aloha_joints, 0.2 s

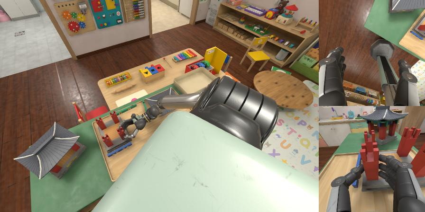R joints 6 48 -36 72 -36 38 103, 474 -235 81, 41 85 -33, 90 -43 2, 30, tips 0 -25 144, 23 23 147, 0 23 147, -23 22 147. L joints -28 133 38 132 -64 27 -107, 404 269 443, 0 0 -100, 0 -100 0, 126, tips 0 76 145, 23 -74 147, 0 -74 147, -23 -74 147. Torso joints 876. Base. Head -55 53. Camera 96 -61 834, 34 -49 -80, -82 -57 0
[-0.496, 2.329, 0.659, 2.303, -1.111, 0.476, -1.866, 1.00, 0.000, 0.076, 0.145, 0.023, -0.074, 0.147, 0.000, -0.074, 0.147, -0.023, -0.074, 0.147, 0.105, 0.840, -0.630, 1.260, -0.623, 0.659, 1.790, 0.24, 0.000, -0.025, 0.144, 0.023, 0.023, 0.147, 0.000, 0.023, 0.147, -0.023, 0.022, 0.147, 0.876, 0.000, 0.000, 0.000, -0.960, 0.931]

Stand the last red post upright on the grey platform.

[-0.496, 2.329, 0.660, 2.303, -1.111, 0.476, -1.866, 1.00, 0.000, 0.076, 0.145, 0.023, -0.074, 0.147, 0.000, -0.074, 0.147, -0.023, -0.074, 0.147, 0.101, 0.847, -0.626, 1.264, -0.624, 0.665, 1.791, 0.29, 0.000, -0.030, 0.144, 0.023, 0.028, 0.147, 0.000, 0.029, 0.147, -0.023, 0.027, 0.147, 0.876, 0.000, 0.000, 0.000, -0.959, 0.931]
